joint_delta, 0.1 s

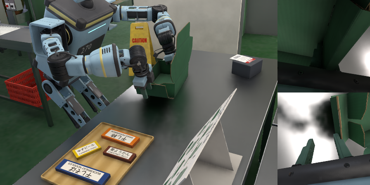R joints 115 47 -82 79 103 -84 28, 590 -267 98, -3 34 -94, -6 94 34, 45. L joints 117 27 -99 94 69 -75 75, 588 118 20, 30 3 -95, -8 100 0, 10. Torso joints 364. Base. Camera 1111 -1265 710, -43 76 -48, 89 45 -8

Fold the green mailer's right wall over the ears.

R471494527501536529496511 L496498495500488504511498 B500500500
